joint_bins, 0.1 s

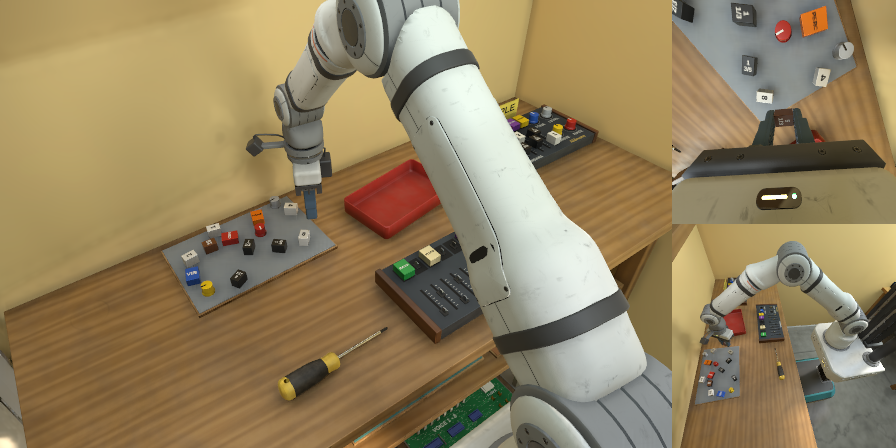R joints 8 50 83 0 47 -70, 682 -82 920, 0 0 -100, 88 -47 0, 25. Torso joints 567. Base. Camera 3 267 1541, 65 -38 -66, -55 -83 -6

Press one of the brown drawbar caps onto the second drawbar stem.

132 119 147 128 118 116 1 128 128 128 128
